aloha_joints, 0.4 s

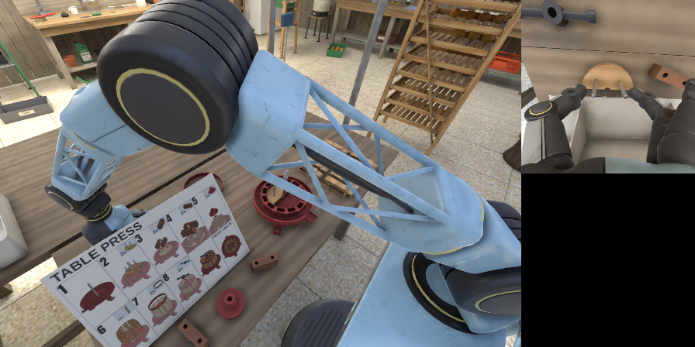R joints -35 54 -12 83 12 45 112, 750 346 74, 0 -4 -100, -4 -100 4, 73, tips 0 -50 175, 30 124 157, 0 47 178, -30 124 157. Torso joints 553. Camera 219 372 744, 46 -55 -70, -76 -65 2
[-0.613, 0.946, -0.215, 1.446, 0.203, 0.789, 1.953, 0.48, 0.000, -0.050, 0.175, 0.030, 0.124, 0.157, 0.000, 0.047, 0.178, -0.030, 0.124, 0.157, 0.553]

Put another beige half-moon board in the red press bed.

[-0.610, 0.954, -0.212, 1.445, 0.201, 0.780, 1.954, 0.48, 0.000, -0.050, 0.175, 0.030, 0.124, 0.157, 0.000, 0.047, 0.178, -0.030, 0.124, 0.157, 0.554]
